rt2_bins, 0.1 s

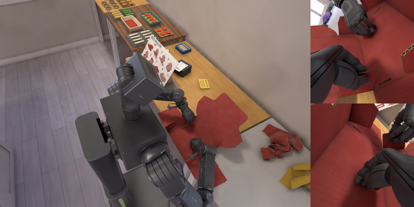R 386 -45 831, 2 6 -100, 21 98 6, 0, tips 10 56 95, 17 35 101, 2 40 101, -11 42 102, -23 43 91. L 440 111 880, 17 3 -99, -15 99 1, 0, tips 11 -33 104, 17 -42 105, 3 -43 104, -11 -44 101, -22 -45 92. Base. Camera -66 -405 1884, 30 57 -77, 89 -46 1

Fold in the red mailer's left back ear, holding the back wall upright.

0 128 128 128 128 128 128 255 128 128 129 128 127 127 128 127 128 128 128 128 128 128 128 125 125 124 129 125 135 255 128 128 128 128 128 128 128 128 128 128 127 128 128 128 128 128 128 128
